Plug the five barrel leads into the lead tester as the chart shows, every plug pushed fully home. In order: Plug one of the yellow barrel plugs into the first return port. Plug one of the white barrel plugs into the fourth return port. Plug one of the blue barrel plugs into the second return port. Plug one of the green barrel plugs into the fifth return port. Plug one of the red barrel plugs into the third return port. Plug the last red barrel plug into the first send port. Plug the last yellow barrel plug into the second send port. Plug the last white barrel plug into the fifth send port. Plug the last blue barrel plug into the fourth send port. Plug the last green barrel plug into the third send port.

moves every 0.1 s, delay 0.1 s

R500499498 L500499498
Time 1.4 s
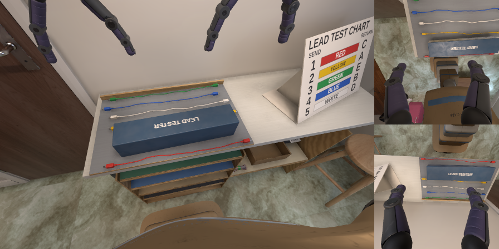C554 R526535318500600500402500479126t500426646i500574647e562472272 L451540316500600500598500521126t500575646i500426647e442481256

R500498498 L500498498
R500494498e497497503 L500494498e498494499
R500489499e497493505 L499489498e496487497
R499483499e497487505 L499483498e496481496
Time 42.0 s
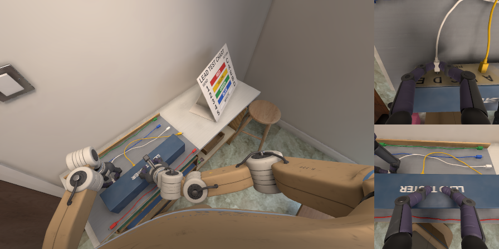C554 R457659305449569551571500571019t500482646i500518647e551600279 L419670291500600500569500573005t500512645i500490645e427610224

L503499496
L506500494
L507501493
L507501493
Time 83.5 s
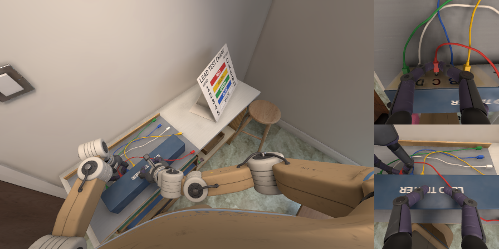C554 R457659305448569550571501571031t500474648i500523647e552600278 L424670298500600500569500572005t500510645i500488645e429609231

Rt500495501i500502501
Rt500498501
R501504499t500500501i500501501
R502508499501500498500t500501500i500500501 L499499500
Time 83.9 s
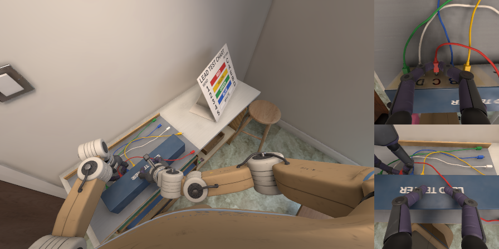C554 R457659305448569551571501571034t500473648i500524647e552600278 L424670297500600500569500572005t500510645i500488645e429609231

R503510499501500497500t500502499i500499500 L501499498
Rt500503499i500498500 L504499496
Rt500504499i500497500 L504499495
Rt500504499i500496500
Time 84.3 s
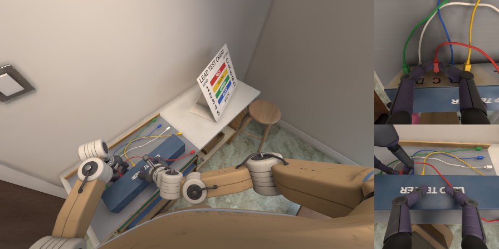C554 R457659305448568551571501571033t500474647i500524647e551600278 L425670297500600500569500573005t500510645i500488645e429609231

Rt500505499i500495500
Rt500506499i500494500 L502500498
Rt500507499i500493500
Rt500508499i500492499
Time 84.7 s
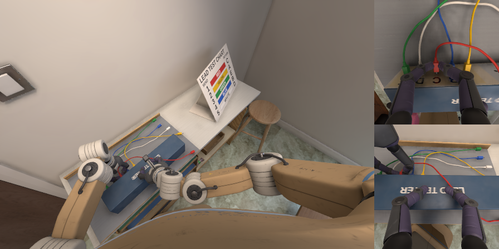C554 R457659305448568552571500571032t500476647i500524647e551600278 L425670297500600500569500573005t500510645i500488645e429609230

Rt500508499i500491499 L502499497
Rt500506499 L504499496
Rt500506498i500491498 L506500494
Ri500492498 L507501493
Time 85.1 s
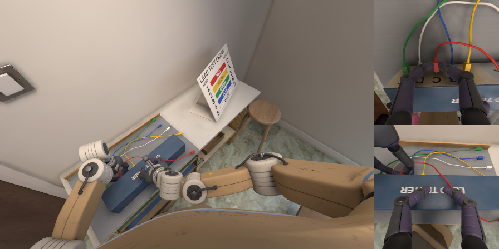C554 R457659304448568551570500571024t500480646i500521647e552600277 L425670297500600501569500573005t500510645i500488645e429609230

L508501492
hold
Rt500502500i500497500
Ri500499500
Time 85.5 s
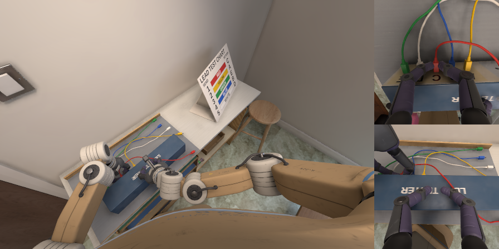C554 R457659304448569551570501571017t500481645i500516645e552600277 L427670295500600501569500573005t500510645i500488645e429609228

R506508501500500497500t500502501i500500501
Rt500501501i500501501
Ri500502501
R506506501i500503501 Lt500482491i500525487
R507496501500501497500t500500501i500504501 L502500497t500495498i500508497
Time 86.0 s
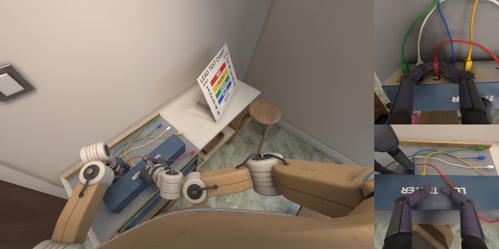C554 R457659304448569550570501571017t500481646i500516646e552600277 L427670295500600501569500573005t500510645i500488645e429609228

R510485504499502497500i500505501 L501499498t500501500i500499500
R517475511498505497500t500500501 L501498499t500503500i500497500
R526474518497509497500t500499500e516497510 L500495499t500504500i500496500
R534479524496513496500t500498499e519499507 L496484503
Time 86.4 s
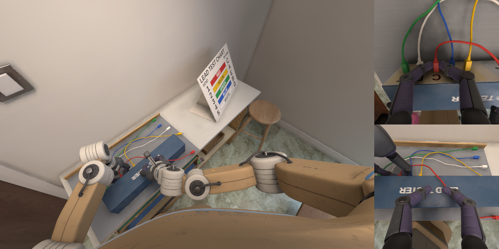C554 R462653307453572551574500568022t500481647i500520647e557600280 L426670295500600500569500572011t500513646i500486646e429609229

R539483528495515496500e519501501 L492471508t500503500
R542485529494515496500e518504496 L491459510502502501500t500503500
R541485528494515496500 L496454508505506503500i500499501
R537487525495514496500 L508460499511514508500t500502500
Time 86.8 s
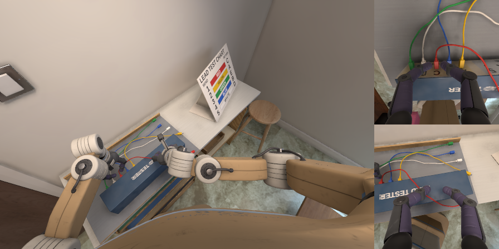C554 R478646319467578553586501552024t500479646i500520647e565601279 L423657298499600502570499571017t500517646i500483646e422608231

R532489521496512496500 L521467492516521512500
R523492515497508497500 L527475487518523512500
R513495509498505498500 L525481487516521510500
R506497504 L519486490512516507500
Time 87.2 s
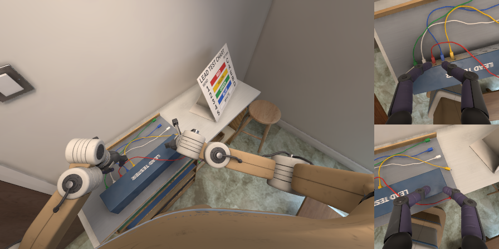C554 R489643327478582552592500539024t500479646i500520647e566603276 L430645297487596526587499549019t500518646i500482647e408607224

L512491494507511504500
L507496497503505501500
L504498498501502500500
hold
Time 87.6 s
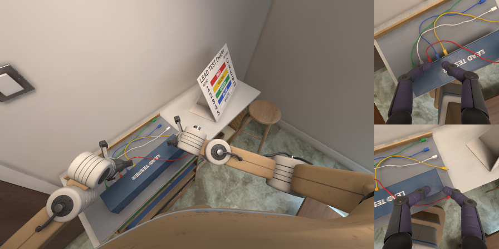C554 R490642328480583552593499538024t500479646i500520647e566602277 L435642295485592536593500538019t500518646i500482647e402605223

hold
hold
B500498505
B500496513
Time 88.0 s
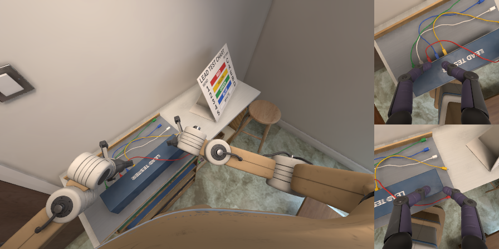C554 R490642328480583552593499538024t500479646i500520647e566602277 L435642295486592536593500537019t500518646i500482647e403605223

B500493522
B500490531
B500487540
B500485548
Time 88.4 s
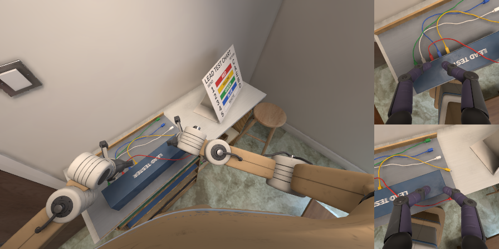C554 R490642328480583552593499538024t500479646i500520647e566602278 L435642295486592536593500537019t500518646i500482647e404605222

B501482555
L501499499 B501480562
B501478570
B501476575
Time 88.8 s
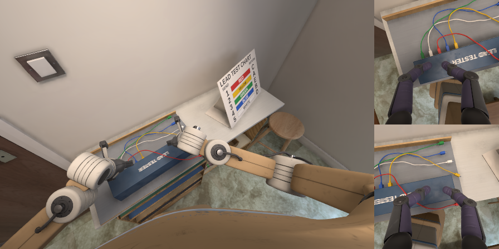C554 R490642328480583552593499538024t500479646i500520647e566602279 L435642295486592536593500537019t500518646i500482647e404605221

B501475577
B502474582
B502473584
B502472587
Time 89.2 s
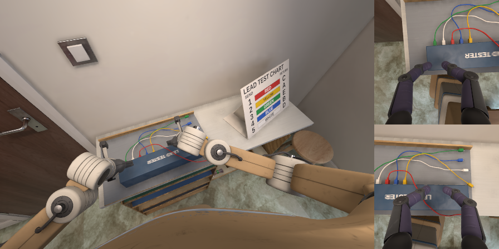C554 R490642328480583552593499538024t500479646i500520647e566602279 L435642295486592536593500537019t500518646i500482647e404605220

B501472586
B502472588
B502472586
B502474582
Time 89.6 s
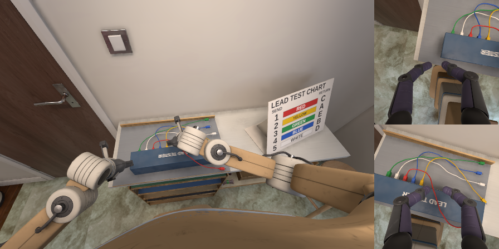C554 R490642328480583552593499538024t500479646i500520647e566602279 L435642295486592536593500537019t500518646i500482647e404605221

B501475578
B501476574
B501478569
B501480562
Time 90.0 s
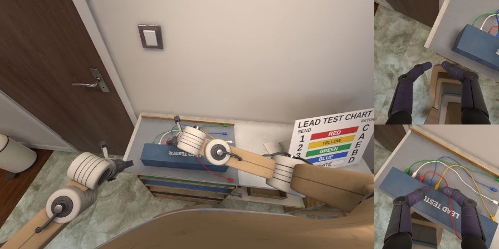C554 R490642328480583552593499538024t500479646i500520647e566602279 L435642295486592536593500537019t500518646i500482647e404605221

B501482556
B500484549
B500487541
B500490532
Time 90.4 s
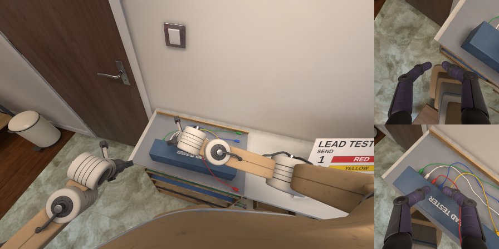C554 R490642328480583552593499538024t500479646i500520647e566602278 L435642295486592536593500537019t500518646i500482647e403605222

B500493523
B500495514
hold
hold
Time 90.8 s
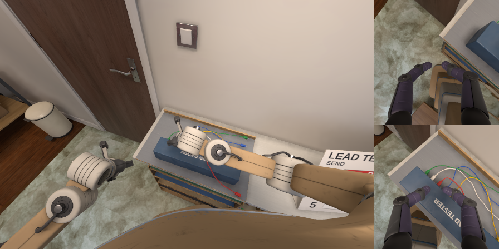C554 R490642328480583552593499538024t500479646i500520647e566602277 L435642295486592536593500537019t500518646i500482647e403605223

hold
R511501490498497498500t500502500i500498500 L512498504503504500500
R523504480495493496500t500503499i500495498 L525496509505509500500
R536507470492490494500t500509497i500485495 L539495514508514500500
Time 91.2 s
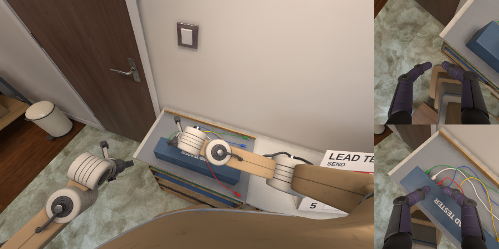C554 R493643325480584550591498540023t500480646i500520647e569604272 L438642296487591539594499534019t500518646i500482647e403605225

R543508464491488493500t500503499i500494498 L547494517510517500500
R546509462491487492500t500507498i500489496 L550494519510519500500
R545510463491487491500t500496502i500507503 L550494519510519499500
R545510462490488491500i500508503 L550494520510519499500
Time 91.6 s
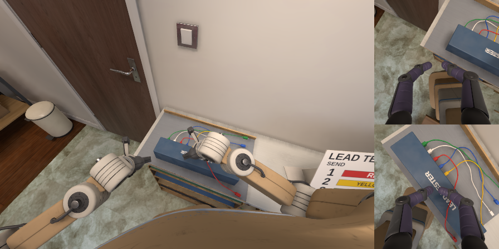C554 R510647311481591536583496556005t500487644i500508643e575610249 L456640304497585552599498511019t500518646i500482647e406603235

R544510462490488491500 L549494520511519499500
R544510462490487491500 L549494519511519499500
R545510461490487491500 L549494519510519499500
R545510461490487491500 L546494518509517499500
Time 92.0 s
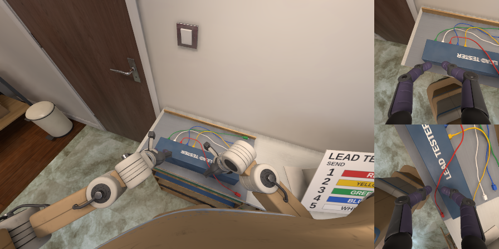C554 R528651296487597519570495571019t500482646i500517646e575609228 L476638314512577563599498484019t500518646i500482647e412601245

R543512463490487491500 L539495514508515499500e515496514
R541520468491489492500 L528496510506511499500
R537529474492490493500 L517497506504507499500
R528533485494493494500 L507498502502504499500
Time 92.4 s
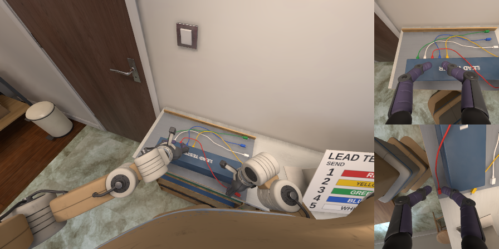C554 R546659282495600505557498582019t500482646i500518646e576605216 L490637320523571567594500466019t500518646i500482647e416599250

R520533495496495496500
R511526502
R503516505 L500499499
R500506504
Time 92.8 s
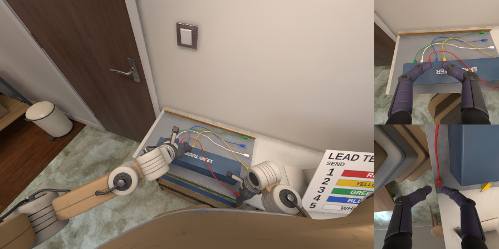C554 R554671280499600500551501586019t500482646i500518646e575606216 L491636320526570567593500464019t500518646i500482647e416600250

hold
hold
hold
hold
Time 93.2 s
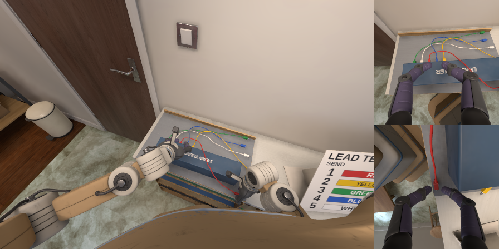C554 R553672281500600500551500586019t500482646i500518646e575606217 L492636320526570567593500464019t500518646i500482647e417600250

R499499499
R498499499 L499499499
hold
L499498499
R500499500
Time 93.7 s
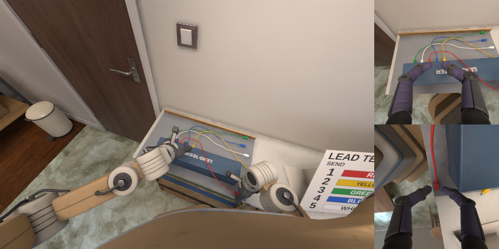C554 R553672281500600500551500586019t500482646i500518646e576606217 L491636320526570567593500464019t500518646i500482647e416600250

hold
R500500499500499500500
R499504498500494500500
R499510498500489499500
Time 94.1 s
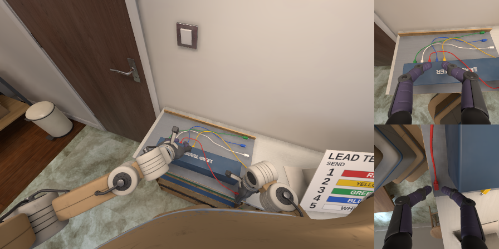C554 R553673281500600500550500586019t500482646i500518646e575606217 L491636320526570567593500464019t500518646i500482647e416600250

R499513498500489499500
R500514499500492500500
R500511499
R499506499501498500500
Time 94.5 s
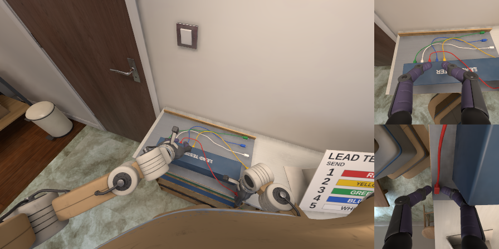C554 R553679281500600499538500592019t500482646i500518646e576606219 L491636320526570567593500464019t500518646i500482647e416600250

R499502499
hold
R500500499
Ri500502501
Rt500504500i500497501
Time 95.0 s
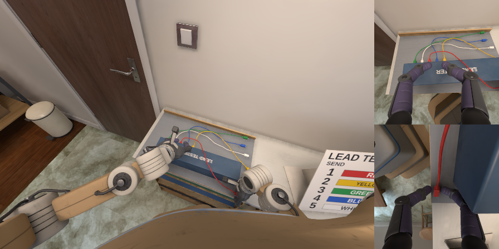C554 R553680281501600501537499593018t500482646i500517646e577606219 L491636320526570567593500464019t500518646i500482647e416600250

hold
Rt500504500i500497501
R499501498t500504500i500496500
Rt500504500i500495500
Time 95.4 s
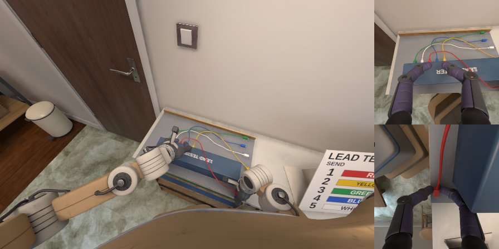C554 R553680281501600501537499593012t500487646i500515646e578606219 L491636320526570567593500464019t500518646i500482647e416600250

Rt500504500
Rt500504498i500494498
Rt500514493i500480491
Rt500522487i500468481
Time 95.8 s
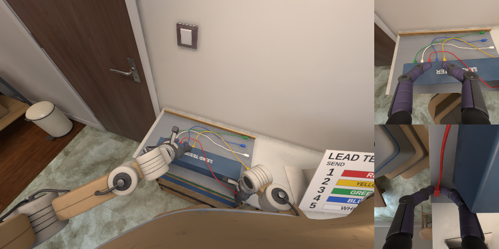C554 R553680281501600501537499593007t500489646i500513646e578606219 L491636320526570567593500464019t500518646i500482647e416600250

Rt500525486i500465479
Ri500466480
Ri500467480
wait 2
R500486499
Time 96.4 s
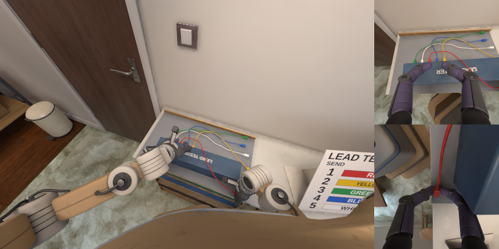C554 R553680281501600500537499593005t500490645i500512645e577606219 L491636321526570567593500464019t500518646i500482647e416600250

R500470499
R499455500
R497447501e486501498
R491447505500501501500e484504506
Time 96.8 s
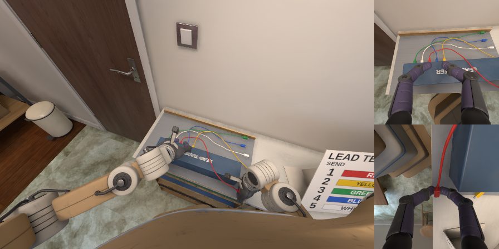C554 R552664281500600501537499593005t500490645i500512645e574606217 L491636320526570567593500464019t500518646i500482647e416600250

R486451512501501501500e486507517 L499499499
R481459523503502501500e487510529
R478468533505504502500
R483479544504511502500
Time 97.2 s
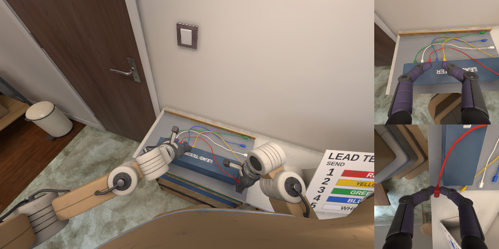C554 R545647290498600506540496592005t500490645i500512645e569609226 L491636321526570567593500464019t500518646i500482647e416600250

R492489551502517502500
R501496555500522502500
R508500553498523501500
R516504551495525499500
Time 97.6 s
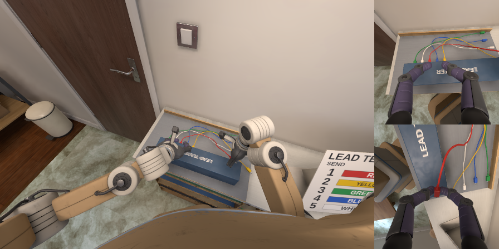C554 R545645312497600506564497577005t500490645i500512645e563611247 L491636320526570567593500464019t500518646i500482647e416600250

R523507550491527498500 L501500498
R528510550488528497500 L508507496
R528510548487528497500 L516515493
R526511540487529497500 L523524490
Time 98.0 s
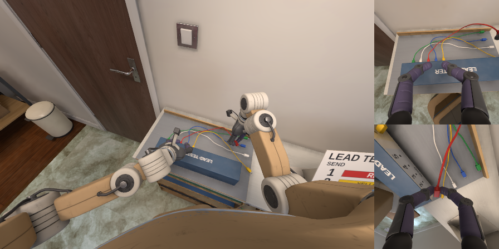C554 R554650332500599489588505546005t500490645i500512645e563604273 L495640319526570567593500464019t500518646i500482647e419599251

R521512527488529497500 L526529489
R510514502490532496500 L524529489e524501502
R500517478492534496500 L519527490e521502500
R493520464493534496500 L510520493e514502498
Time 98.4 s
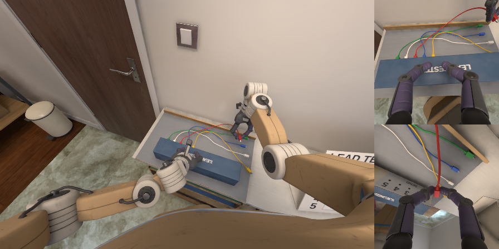C554 R559656335496596474600505503005t500490645i500512645e564599282 L504652315525570567593500464019t500518646i500482647e427600251

R491522461494533496500 L504515495500500499500
R492525469496523497500 L501510498
R494529476497513498500 L500511499
R495524485498505499500 L500511499500500500500
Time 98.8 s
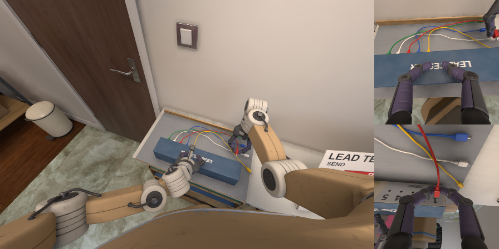C554 R556667322490595469595500468005t500490645i500512645e563604274 L506658315526570567593500464019t500518646i500482647e430601250

R497515491 L499509499
R498507495 L498507498i500499500
hold
Lt500501501
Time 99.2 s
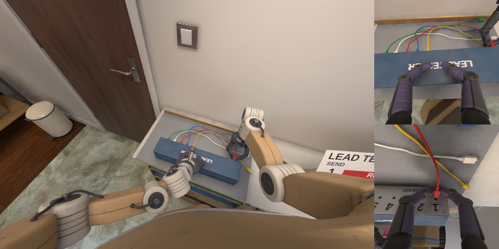C554 R555672321490595469594500467005t500490645i500512645e562604273 L506659316526569568593499464019t500518645i500482646e431601250

hold
Lt500497499i500507498
Lt500492498i500513496
Lt500491497i500515495
R498498497500499500500 Lt500492497
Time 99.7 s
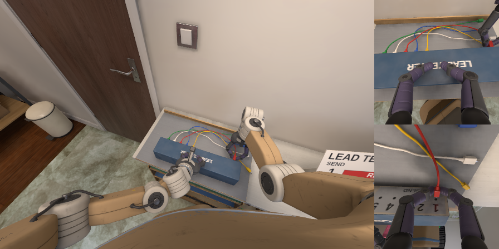C554 R555671321490595469594500467005t500490645i500512645e561604273 L506659315527569568593498464006t500514644i500492643e431601250

R496497494500497500500 Lt500505502i500490504
R495498492 Lt500508503
Lt500510504
R499499497 Lt500509504i500492503
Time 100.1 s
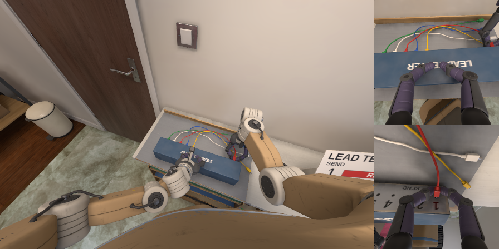C554 R554671319490595469595500470005t500490645i500512645e562605271 L506659316527569568593498465010t500515644i500488644e431601250

Lt500509504i500492503
L500499499500500500500t500510504i500491503
Lt500511504i500490503
Li500492502
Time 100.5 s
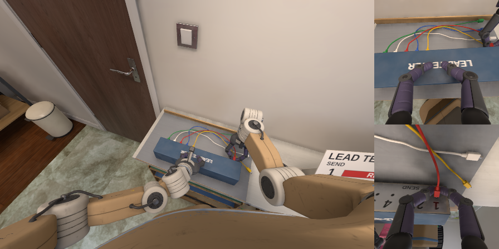C554 R554671319490595469595500470005t500490645i500512645e562605270 L506659315527569568593498465023t500521647i500482647e431601250

hold
Lt500503501
Lt500502500
R500498500 L498504499500500502500t500501500i500497501
R501498501 L496508498499500503500t500500499i500498501
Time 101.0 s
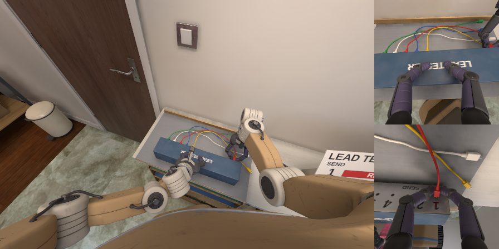C554 R554671318490595469595500470005t500490645i500512645e562605270 L506659315527569568594498465026t500523647i500480647e431601250

R500498499 L496509498t500499500
R498499495 Li500499501
R497499494 Lt500498500
Rt500524486i500467481 Lt500497500i500500501
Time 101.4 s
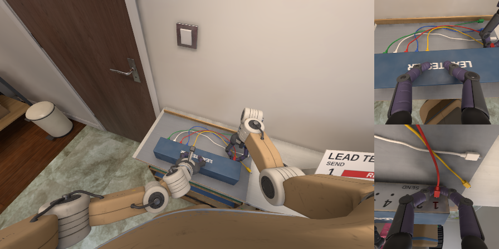C554 R554671318490595469595500470005t500490645i500512645e561605270 L506659316526569568594499465026t500522647i500480647e431601250

Lt500496499
hold
Lt500495499i500501501
R498500496 Lt500495499i500502501
